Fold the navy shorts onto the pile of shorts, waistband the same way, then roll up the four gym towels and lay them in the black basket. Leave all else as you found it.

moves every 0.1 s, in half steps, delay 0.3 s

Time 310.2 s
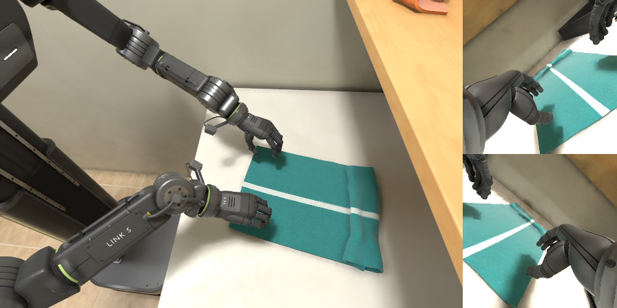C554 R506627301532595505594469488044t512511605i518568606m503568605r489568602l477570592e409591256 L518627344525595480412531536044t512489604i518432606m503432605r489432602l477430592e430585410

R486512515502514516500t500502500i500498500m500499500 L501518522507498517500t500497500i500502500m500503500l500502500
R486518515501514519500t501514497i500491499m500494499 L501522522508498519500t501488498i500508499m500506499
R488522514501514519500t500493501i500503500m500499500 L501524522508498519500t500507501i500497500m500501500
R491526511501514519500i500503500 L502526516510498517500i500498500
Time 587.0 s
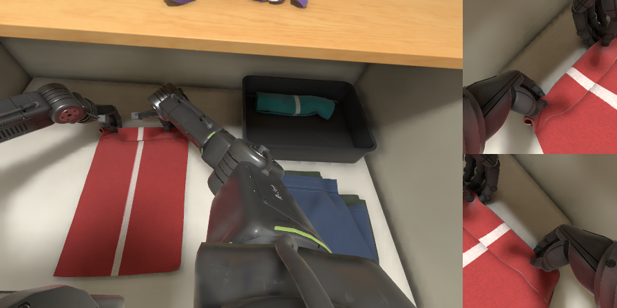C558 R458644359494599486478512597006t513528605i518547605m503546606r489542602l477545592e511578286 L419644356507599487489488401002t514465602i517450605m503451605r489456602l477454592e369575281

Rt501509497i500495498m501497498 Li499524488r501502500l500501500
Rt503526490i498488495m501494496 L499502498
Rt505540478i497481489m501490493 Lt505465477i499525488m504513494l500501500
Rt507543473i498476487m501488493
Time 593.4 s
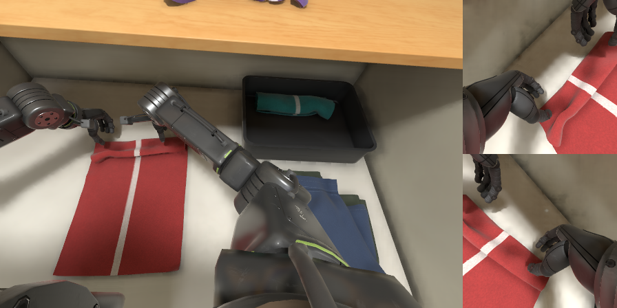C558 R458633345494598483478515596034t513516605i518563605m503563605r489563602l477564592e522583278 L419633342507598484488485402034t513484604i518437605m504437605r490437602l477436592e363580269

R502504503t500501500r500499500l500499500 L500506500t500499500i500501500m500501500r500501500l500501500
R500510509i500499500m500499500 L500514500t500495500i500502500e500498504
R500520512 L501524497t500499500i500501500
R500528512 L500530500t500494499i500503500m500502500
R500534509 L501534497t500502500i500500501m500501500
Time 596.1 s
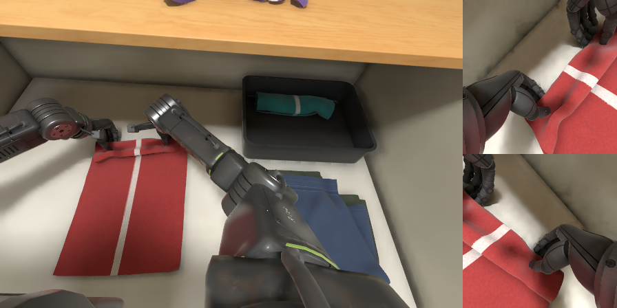C558 R458644348494598483478515596017t512522605i518551606m503553605r489550603l476553592e517584278 L420644342507598484489484402017t512478605i518449606m504448605r490451603l477448592e366582269

Ri499493499r500495500l500495500 Li500507499m500505500r500506499l500505500
Ri499492498m500494500r500496500l500495500 Li500508498m500506500l501505500
Rm500493500l500495500 Lm500506499l501505500
Ri500497499m500493499 Lt500494499i499503499m500502499
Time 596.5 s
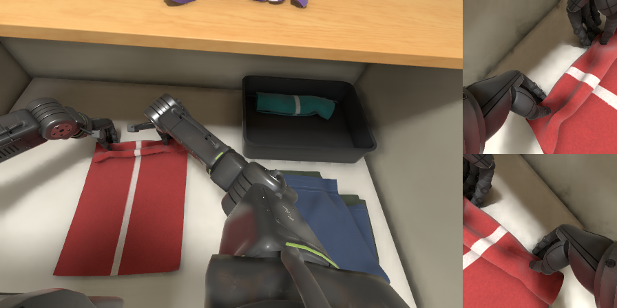C558 R458644348494598483478515596013t513521605i518546606m503548606r489542602l477546592e517584278 L419644342507598484489484402012t512479605i518454606m504454606r489458603l476454592e366582269

R502502499t500511498i499495498m501497498 Lt502477494i498510496m500504497
Rt502528491i498487494m501494496 Lt504463484i497518491m501508495
Rt505541480i497480489m501490494 Lt506455475i497523486m501512493
Rt505542475i497478486m501489493 Li497523486
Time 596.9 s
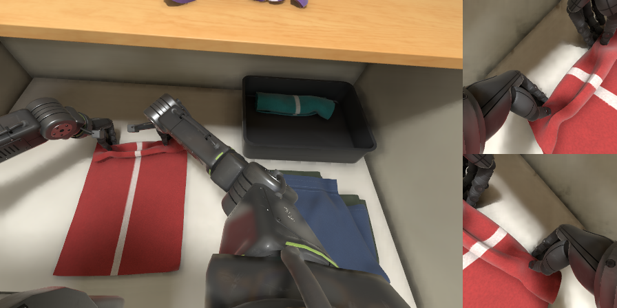C558 R458644348494598483478515596007t513521605i518541605m503541606r489539602l476541592e517584278 L420644342507598484489484402008t512480605i518460605m503459606r489462602l477460592e366582269

Rt505542475i496477486m501488493 Lt506458475
Li496524485m500512493
Rm501487493 Lt506458475m501513493
R501498497505500501500i496475485 L501498497506500499500
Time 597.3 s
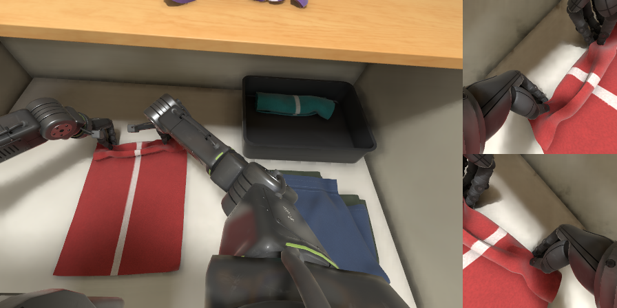C558 R458644348494598483478515596001t514526604i518540605m505540605r489538602l476540592e517584278 L420644342507598484489485402001t513474604i518460605m504460605r489462602l477460592e366582269

R502492496514500504500t505541475 L500492496515498498500
R503486494526502506500m502487492 L501486493526498497500t506458474m502513492
R504478491536504507500 L499480489537496497500
R504476486542504508500 L500476488544496496500
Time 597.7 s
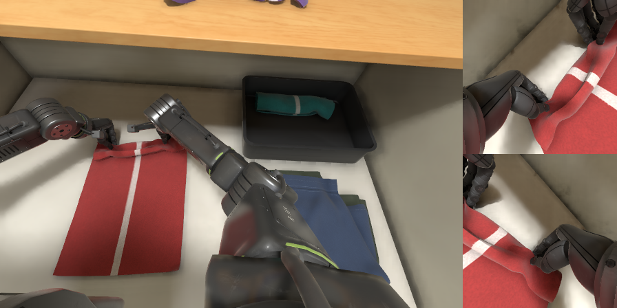C558 R458644348494598484478515596000t514527604i518541605m503540605r489538602l476540592e517584278 L420644342507598484489485402001t513473604i518459605m503460605r489462602l477460592e366582269

R503474485545504511500 L501474486546496497500
R503474485548504512500 L500474484546496497500
R502476483548504512500 L502476483548496496500
R502476483548504512500e510528432 L502476483548496496500
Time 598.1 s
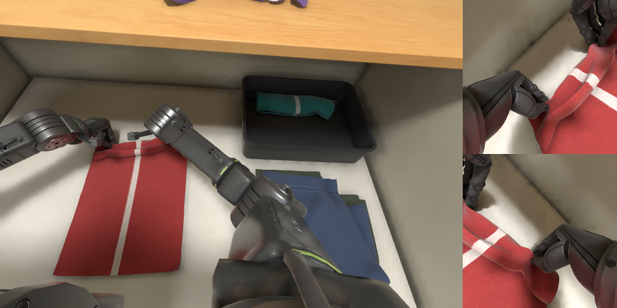C558 R458641348491600500479498598000t514528604i518541605m503540606r489538602l476540592e521587272 L419641342509600501490502400000t513473604i518459605m503460605r489462602l477460592e363584262

R502478480547504510500e502528430 L503478482548496496500
R504480479548504512500e493528423 L502480480548496496500
R503482477548504512500e480530417 L502482478548496496500
R503486473548504512500e468530408 L502484476548496496500e559534406
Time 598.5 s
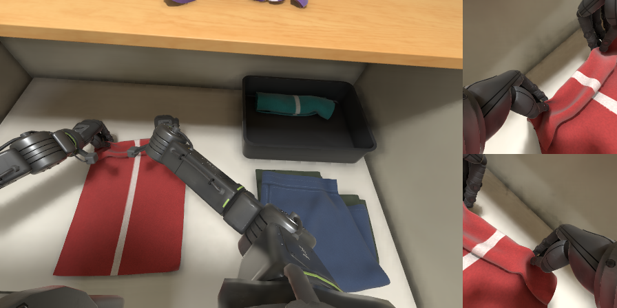C558 R458637346486596525482473594000t514528604i518541605m503540606r489538602l476540592e524592262 L419637340511596526493527404000t513472604i518458605m503460605r489462602l477460592e363588251

R503488468547506510500e463526411 L501488474548496496500t506459475e582534398
R504496463544504509500e467520422 L500496468546496497500e602532396
R504504459542504508500e480512437 L501506461542496497500
R502510455533502506500e493506456 L503514457532496500500m502514492e555510439
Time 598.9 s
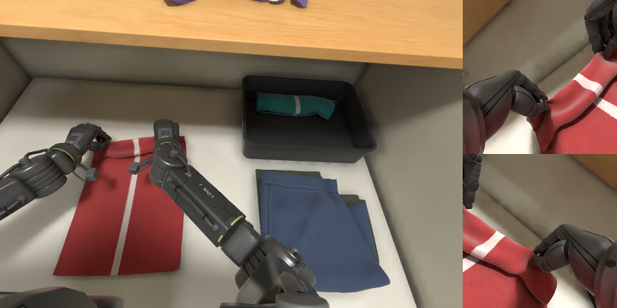C558 R459634344481585549487448585000t514529604i518542605m503540606r489538602l476540592e522596249 L420634338513586550496551414000t513471604i518458606m503460606r489462602l477460592e368593238

R501512453524500505500e501502465 L506516458523498501500e512498468
R499512454514500504500e505500469 L507514459515500498500e486492483
R500514456 L504514459
R501514458500500500500 L502514460500500500500
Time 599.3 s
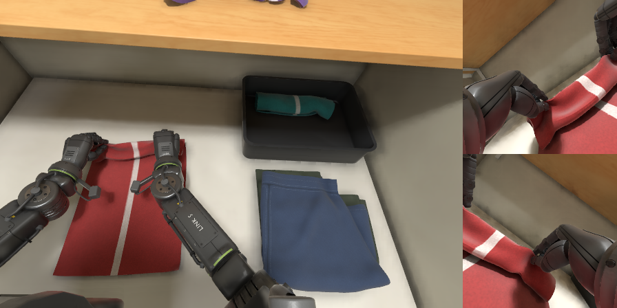C558 R459634339480571567491430571000t514529604i518542606m503540606r489538602l476540592e518599238 L420633334513571569499569428000t513471604i518457606m503459606r489462602l477460592e381597223

R504514459495500499500 L502516460494500501500
R504514463489498497500 L503516464489500501500
R503516468485498497500 L504516470485502502500
R502516478485498497500 L502516478484502500500
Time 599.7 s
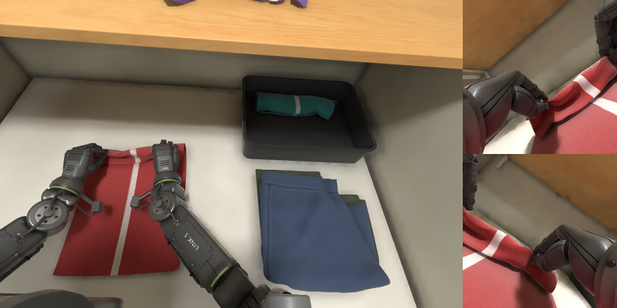C558 R459636332479567571492426567000t514529604i518542606m503540606r489538602l476540592e519599234 L420636328513567573500574432000t513471604i518457606m503459606r489462602l477460592e379596220

R500514484487498498500 L501514486487502501500
R501508490492500498500
L501504495496500500500
R500502496497500499500
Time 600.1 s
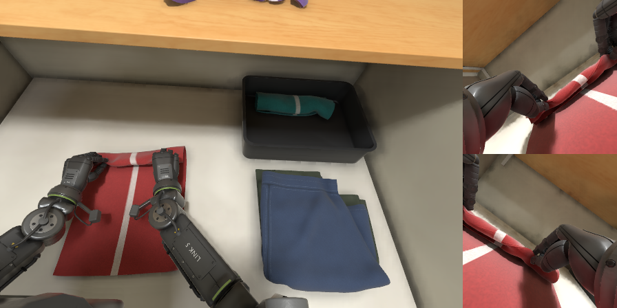C558 R459639327479572566491431572000t514529604i518542606m503540606r489538602l476540592e519599229 L421639323513572568499569427000t513471604i518457606m503459606r489462602l477460592e381595215

R499500498
hold
hold
hold
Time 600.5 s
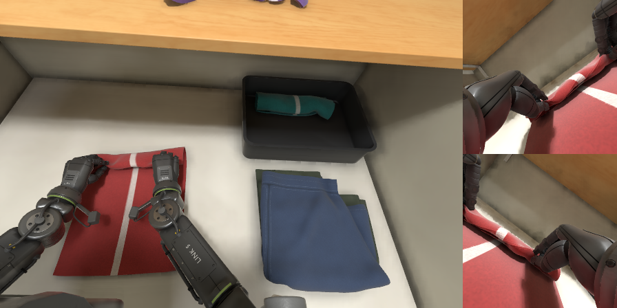C558 R460640325480575563490434575000t514529604i518542606m503540606r489538602l476540592e519599227 L421640322513575565498566425000t513471604i518457606m503459606r489462602l477460592e383595214

hold
hold
L500502500
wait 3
R503500494487500498500t505539476e501500493 L499502494485500502500e531502482
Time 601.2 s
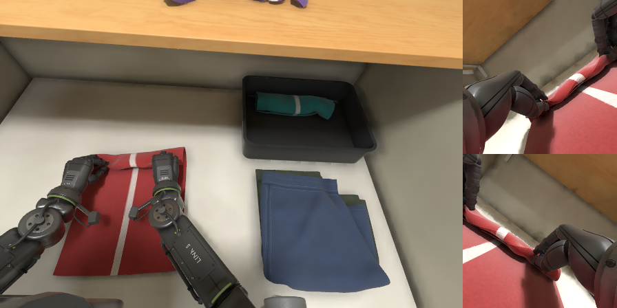C558 R459640325480575563490435575000t514529604i518542606m503540606r489538602l476540592e518599227 L421640321513575565498566425000t513471604i518457606m503459606r489462602l477460592e383595214

R503500489475498493500t504533483i497481490m501493495r500504501l499504501 L500500491474502503500t504467482i497520490m501508494r499496501l498496501
R503498485463498491500t500512496i499500498m500508500r498515501l498514501 L502496487464504502500t501488495i499501498m500492499r499485502l497485501e462492510
R502496483457496490500t499490501i500517500m500517501r500523500l500522500 L504494484458506503500t499510501i499483500m499483500r499480501l499480501e407484544
R498498485453494490500t499484501i499518500m501518500r499520499l501519500 L504498484452506504500t499515501i499481500m498483499r501480500l501482500e392480569
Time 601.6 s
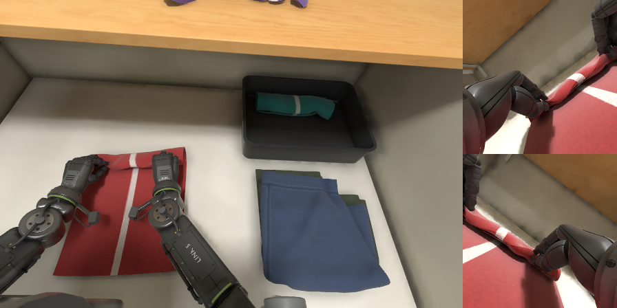C558 R459640325480576562490435576000t514529604i518542606m503540606r489538602l476540592e518599227 L420640322513576564498565424000t513471604i518457606m503459606r489462602l477460592e383595213

R498502488450494489500t499481501i499519499m502516499r501511499l501510499 L503504485447506505500t499518501i499480499m498484499r501488499l501490499e400478583
R498502492450494489500t500491500i500509499m501510499r501505500l501506499 L501504490447506505500t500509500i500491499m499491499r501493499l502494499
R497500495450494489500t500498500i500502500m500504500 L501502495447506505500t500502500i500498500m500496500l501496499
R499498498450494489500m500501500 L501500497450506505500
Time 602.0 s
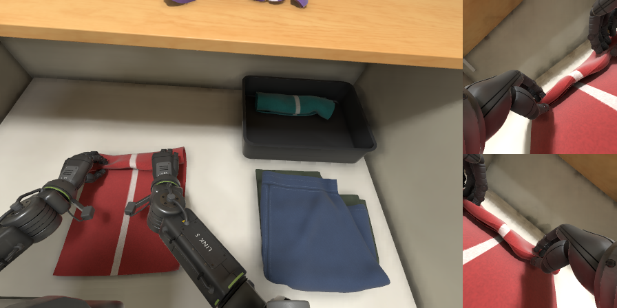C558 R460640323483588545486453587019t513524604i518555606m502554606r488558603l476560593e523598231 L421640319512587547496548412019t513477604i518445606m504445606r488443603l475442593e375593217

R498498501453494490500i500499500 L502500499450506505500
R498494501460494491500 L501494502458504503500m500501500l500499500
R498488501471496494500 L501488502469504502500
R499478503479498496500 L502478503478502501500
